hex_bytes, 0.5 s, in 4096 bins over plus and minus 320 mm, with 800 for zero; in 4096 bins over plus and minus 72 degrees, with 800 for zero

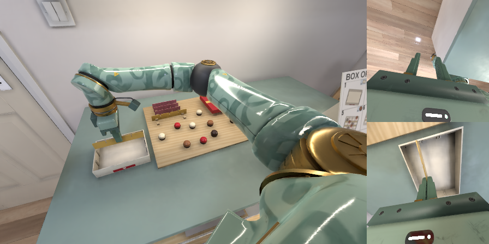R -226 371 333, -1 100 0, 35 0 -94, 1. L -442 338 60, 0 100 0, 94 -1 34, 38. Base. Head -46 42. Camera 1237, 0 67 75, 100 0 0

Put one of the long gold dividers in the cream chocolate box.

7FF802839800800800FFF800800800800800800A72800800800800800
